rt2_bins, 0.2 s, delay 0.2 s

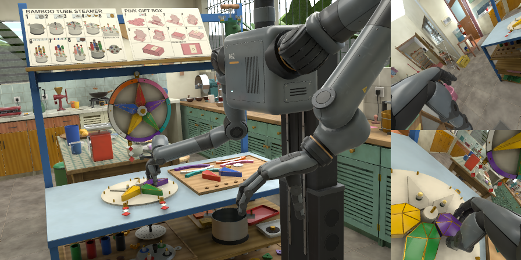R 271 -630 856, 0 0 -100, 1 -100 0, 42, tips 17 17 123, 26 76 125, 6 74 124, -13 42 57. L 300 368 1083, 18 -10 -98, -86 47 -20, 96, tips 17 13 122, 29 -106 123, 6 -107 125, -18 -107 121. Base. Camera 698 952 1381, -38 -91 -18, -92 40 -7

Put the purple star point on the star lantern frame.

0 128 128 128 128 128 128 133 128 126 128 128 130 128 128 130 128 128 128 128 128 128 128 128 128 128 0 128 128 128 128 128 128 128 128 128 128 128 128 128 128 128
